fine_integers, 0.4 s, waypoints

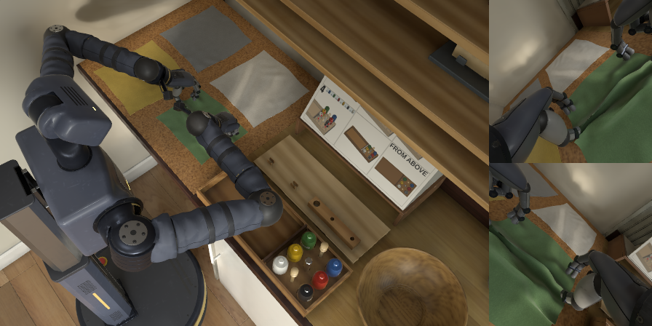R 476 63 38, 0 0 -100, 96 29 0, 32, tips 15 24 124, 23 70 125, 6 70 125, -10 40 66, -21 39 59. L 454 254 37, 1 0 -100, -100 6 -1, 31, tips 15 -24 124, 24 -70 125, 7 -70 125, -10 -40 66, -21 -39 59. Base. Camera 67 -691 1332, 27 42 -87, 84 -55 0
47618,6297,3779,18701,25230,58,3158,1473,2363,12410,2346,7005,12496,619,7037,12512,-992,3986,6591,-2110,3911,5933,45363,25416,3746,-21534,22767,-26,3090,1479,-2392,12429,2374,-6957,12495,655,-7005,12519,-976,-4009,6611,-2148,-3869,5948,0,0,0

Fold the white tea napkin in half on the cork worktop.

52648,6862,4812,18690,25208,116,4093,1466,1848,12409,2347,7539,12498,621,7550,12514,-1013,3990,6522,-2165,3885,5955,50462,25940,4807,-21530,22775,-23,4029,1486,-1948,12428,2376,-7515,12497,656,-7495,12521,-978,-4013,6627,-2129,-3869,5950,43,0,-8
